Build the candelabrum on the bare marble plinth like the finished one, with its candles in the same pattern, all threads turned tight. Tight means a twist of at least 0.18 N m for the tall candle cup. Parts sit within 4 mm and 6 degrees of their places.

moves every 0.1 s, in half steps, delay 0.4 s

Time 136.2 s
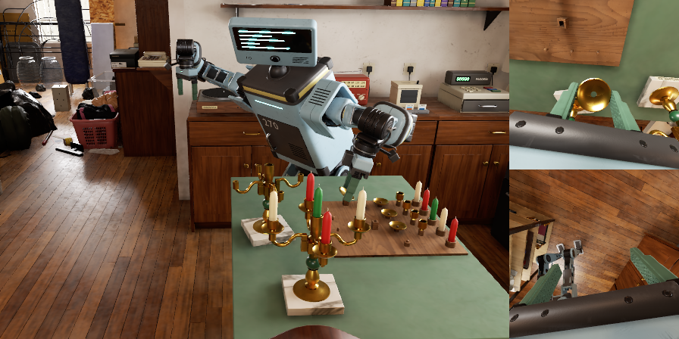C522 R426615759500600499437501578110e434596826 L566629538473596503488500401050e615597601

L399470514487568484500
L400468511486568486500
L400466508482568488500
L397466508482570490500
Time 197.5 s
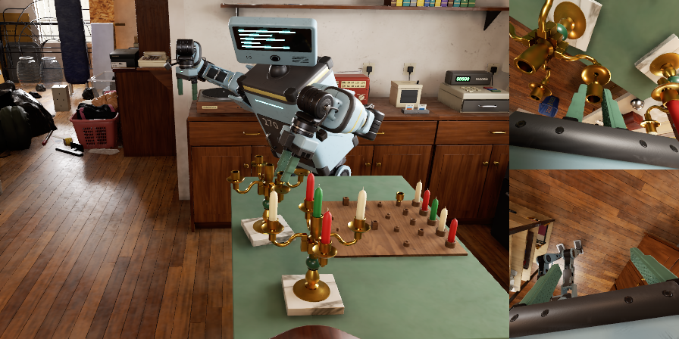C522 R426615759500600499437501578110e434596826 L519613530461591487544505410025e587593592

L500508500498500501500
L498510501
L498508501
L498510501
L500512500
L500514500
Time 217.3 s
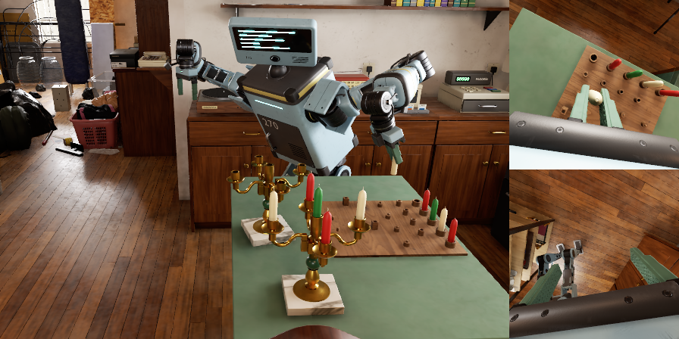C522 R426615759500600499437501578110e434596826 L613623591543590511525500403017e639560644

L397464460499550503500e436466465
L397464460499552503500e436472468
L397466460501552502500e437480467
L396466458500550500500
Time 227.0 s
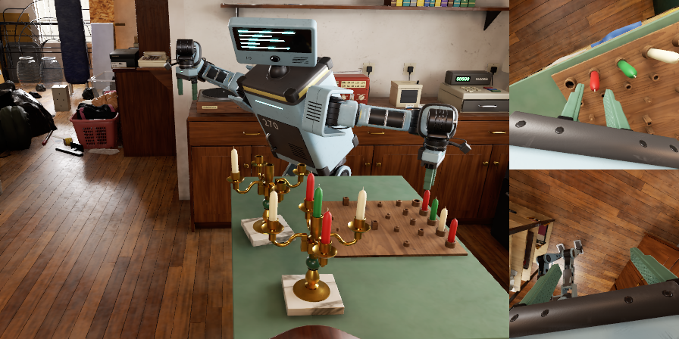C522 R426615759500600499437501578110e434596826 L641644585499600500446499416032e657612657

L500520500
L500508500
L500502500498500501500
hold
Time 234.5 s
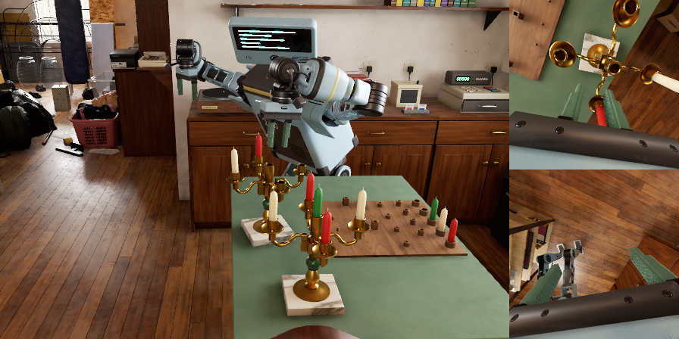C522 R426615759500600499437501578110e434596826 L521604566491599490406488469032e593578597

L600526499496476508500
L601528500496476505500
L605528500496476501500
L605528500496476498500e541568540
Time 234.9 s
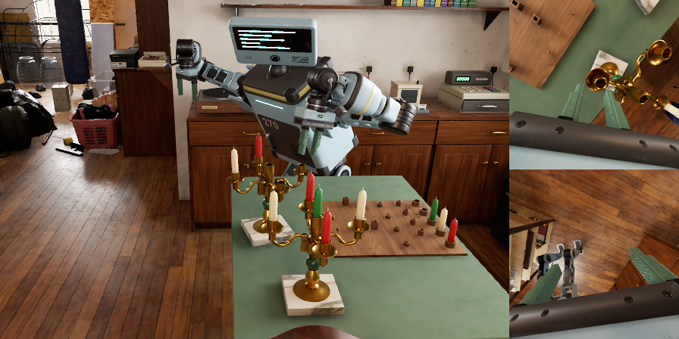C522 R426615759500600499437501578110e434596826 L543610565481596481416474453032e616594602

L605528500498474494500e541548545
L607528499499474491500e546528551
L608528501502474489500e548510555
L609528502505474485500e545500554
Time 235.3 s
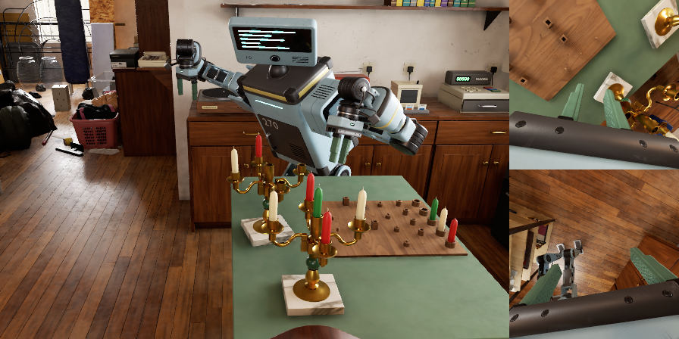C522 R426615759500600499437501578110e434596826 L566616565481595473427468439032e629612610

L609528502506476484500e542490553
L610528504508476483500e540486553
L611528506511474483500e535480549
L607528506513474484500e531468544
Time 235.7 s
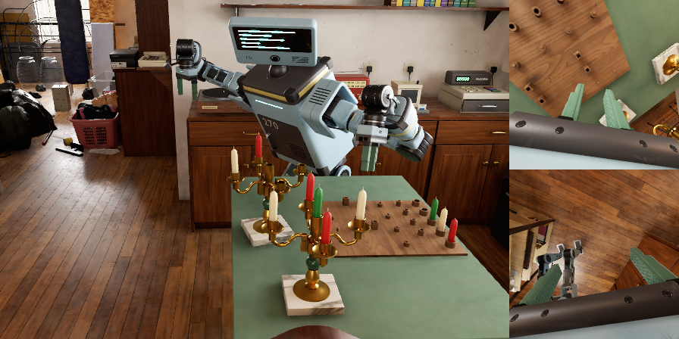C522 R426615759500600499437501578110e434596826 L589623566491595470439471426032e639620621

Re500500500 L607528506516476487500e529460543
L607528506515476490500e519472533
L597526505513478494500e513488527
L583530505511482495500e509498521
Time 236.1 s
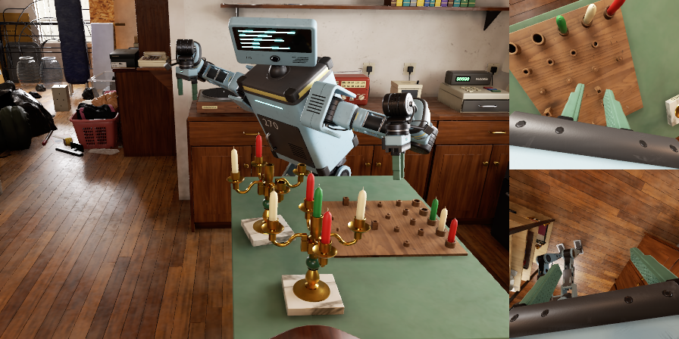C522 R426615759500600499437501578110e434596826 L613629566508597476451483414032e647617632

L550528503505488497500e505504511
L520526501502494499500e504504509
L503516501
hold
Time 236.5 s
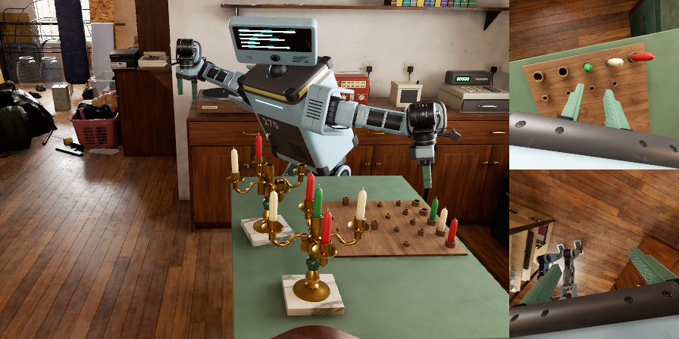C522 R426615759500600499437501578110e434596826 L636635568518598490467496406032e652611640

L500500500
hold
L500502500
L499516498
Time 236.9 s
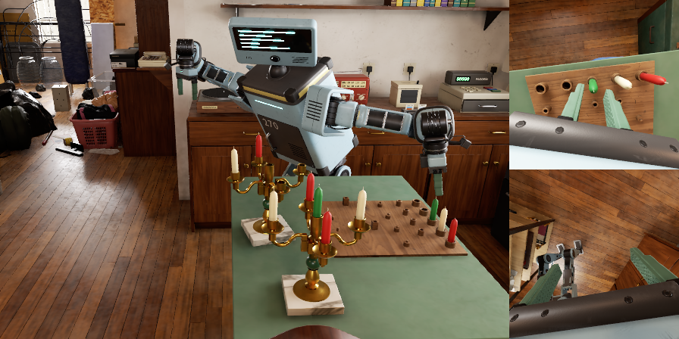C522 R426615759500600499437501578110e434596826 L643640568519598494472499404032e652611642

L499530498498500501500
L499542498
L500548500
L498550501
L498548501
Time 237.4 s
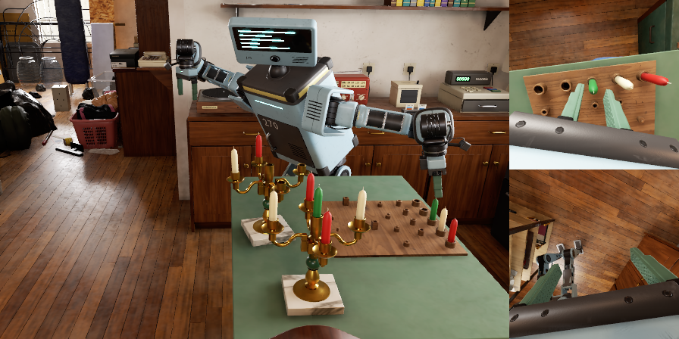C522 R426615759500600499437501578110e434596826 L643643568519598493472499404032e653612642

L500534500
L500520500
L500508500
L500502500
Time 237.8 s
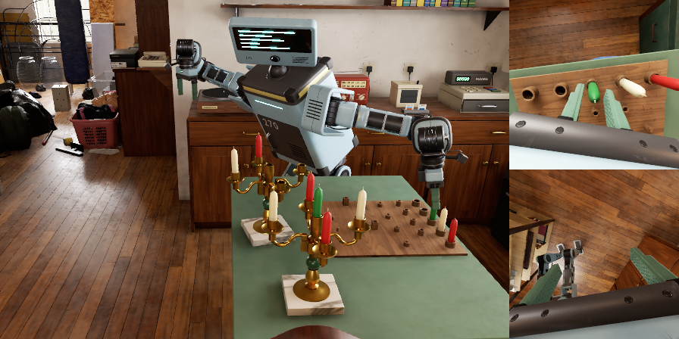C522 R426615759500600499437501578110e434596826 L642653568519598493472498404032e653615644

L500500500500502500480
hold
hold
hold
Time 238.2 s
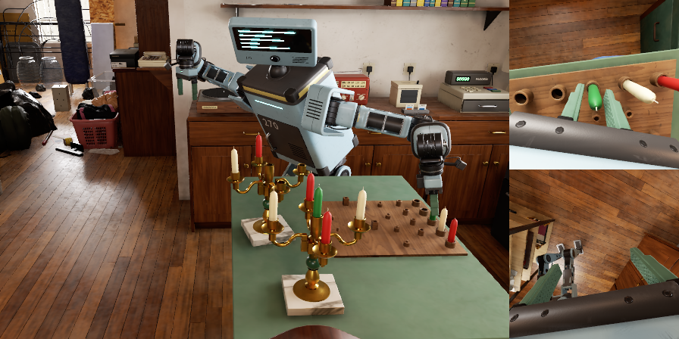C522 R426615759500600499437501578110e434596826 L643657568519598493472498404032e653616645

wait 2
L500482500
L500462500
L499446498
L497436499
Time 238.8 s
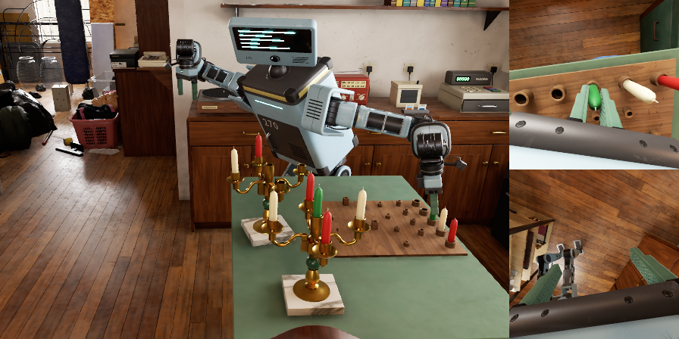C522 R426615759500600499437501578110e434596826 L642657568519598493471498404017e653616645

L489430498500502500500
L478430495497506499500
L457432493494512499500e491482479
L436438490490518499500e490486473
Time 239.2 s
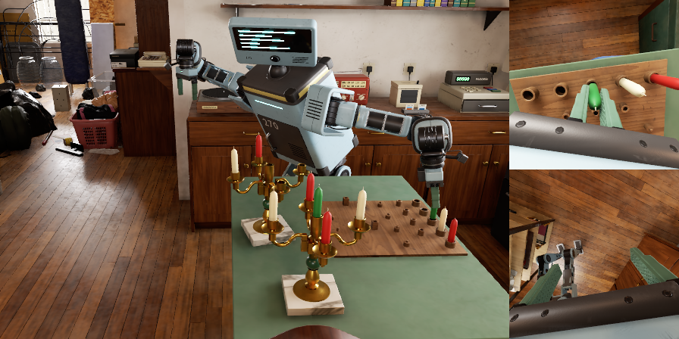C522 R426615759500600499437501578110e434596826 L642650568519598492471498404017e653615644

L415450487487524502500e486492471
L401460484482530505500
L394466484481532508500
L392462485482530509500
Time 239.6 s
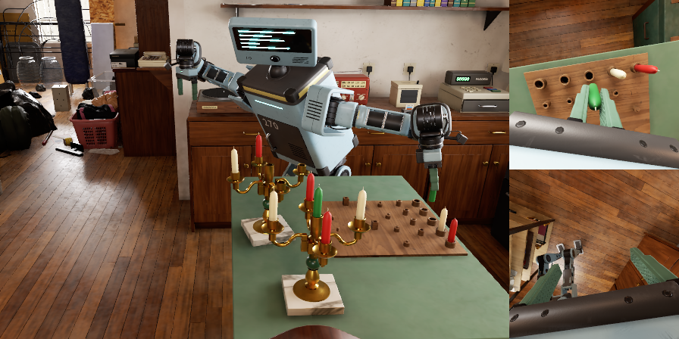C522 R426615759500600499437501578110e434596826 L637635567519598489467496406017e652611640

L392464485486530512500
L392464485487530513500
L393464487491532511500
L394464488493530507500
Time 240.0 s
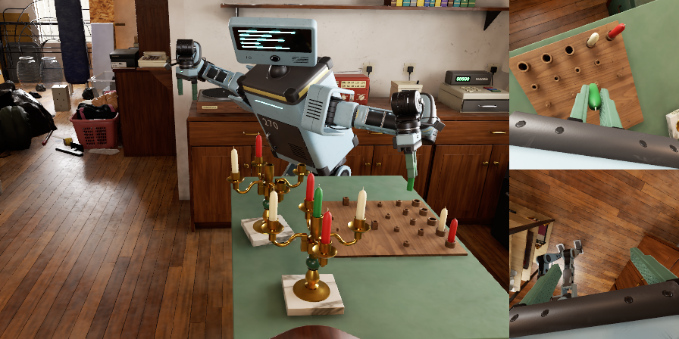C522 R426615759500600499437501578110e434596826 L617625564512596474448484416017e648611634

L392464489494530506500
L392466489497530502500
L397466489499530498500
L395464490501530494500
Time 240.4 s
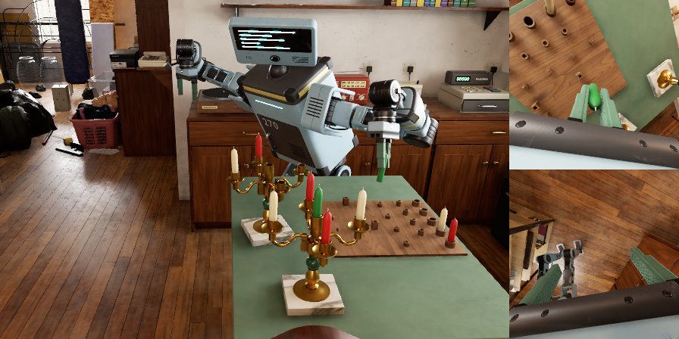C522 R426615759500600499437501578110e434596826 L593617561498593463432472432017e642609624

L396464492502530492500
L396466492503530491500
L399466492506530487500
L399466492506530484500
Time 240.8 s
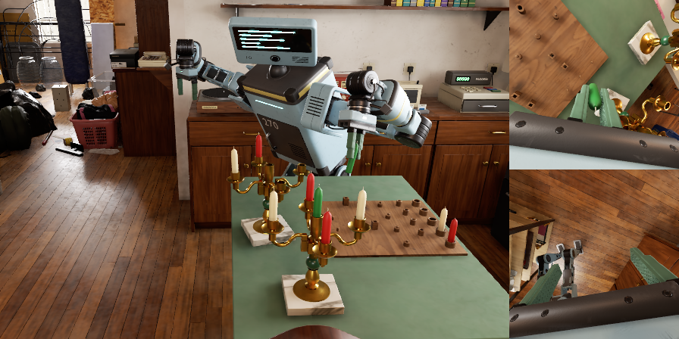C522 R426615759500600499437501578110e434596826 L570609559488592463419469450017e630604611

L399466492505530482500e398440472
L402466493505528482500e402430486
L404464492505528482500e401422498
L406470492506528484500e403422509
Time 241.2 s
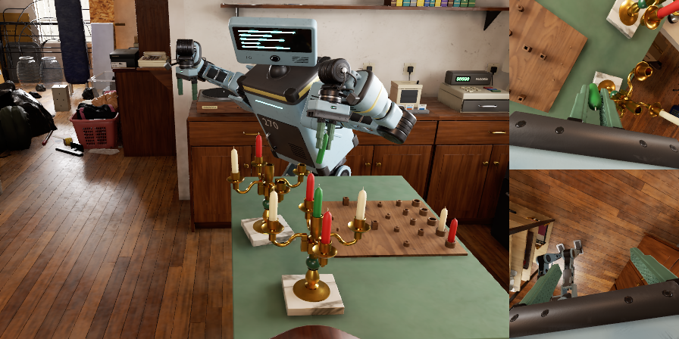C522 R426615759500600499437501578110e434596826 L548601557487594469408477469017e611596599

L423490493504524488500e427444512
L443516494503518493500e457468511
L471532495501510497500e486488504
L491532497e504502499
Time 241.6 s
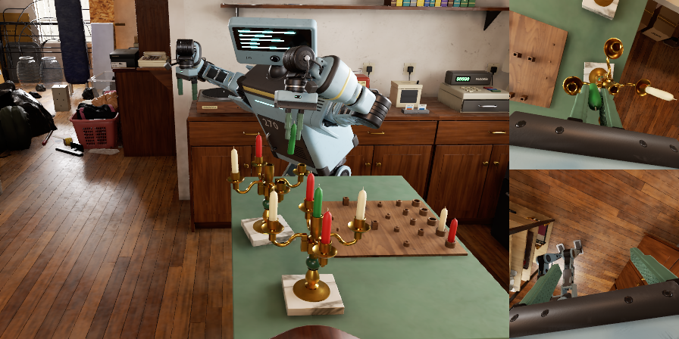C522 R426615759500600499437501578110e434596826 L526594555495597476401492490017e589582595

L500530500
L501526502
L500514500
hold
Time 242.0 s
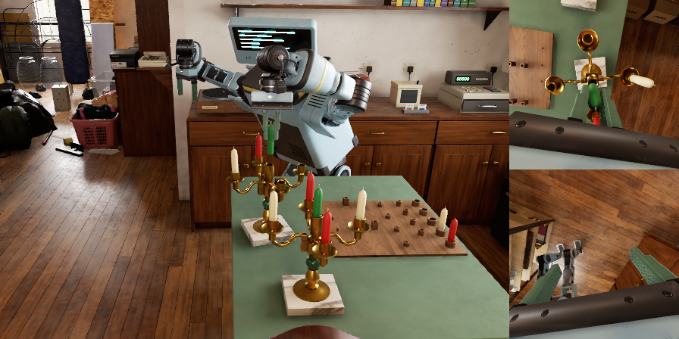C522 R426615759500600499437501578110e434596826 L513595554498598479400499503017e577573597

hold
hold
L500504500
L498508501502500499500
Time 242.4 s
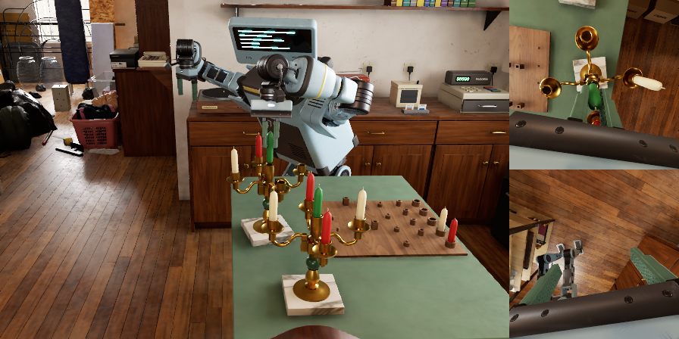C522 R426615759500600499437501578110e434596826 L513600554498598478400498504017e579575596

L500510500
L500510500
L500512500
L500514500
L500516500
